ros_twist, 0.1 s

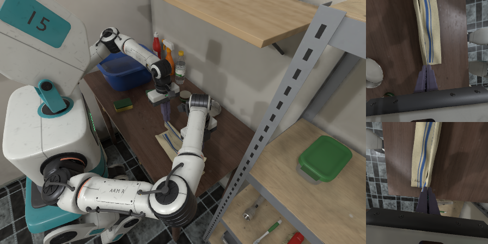R 484 -222 119, 5 -8 -100, 99 15 4, 2. L 448 12 120, 4 -4 -100, -99 -15 -4, 2. Base. Camera 205 -567 769, 34 59 -73, 89 -46 5

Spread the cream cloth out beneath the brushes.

right_twist: {linear: {x: -0.201, y: -0.033, z: -0.006}, angular: {x: 0.12, y: -0.14, z: 0.01}}
right_gripper: {position: 0.003}
left_twist: {linear: {x: -0.198, y: -0.025, z: -0.004}, angular: {x: 0.06, y: -0.08, z: 0.00}}
left_gripper: {position: 0.000}
cmd_vel: {linear: {x: 0.000, y: 0.000}, angular: {z: 0.00}}
